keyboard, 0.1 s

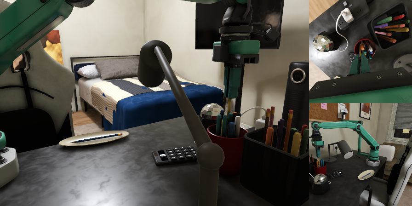R 184 110 505, 0 100 0, 27 0 -96, 6. Camera 300, 0 25 97, 100 2 0

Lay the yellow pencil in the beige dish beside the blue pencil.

> a1 r19
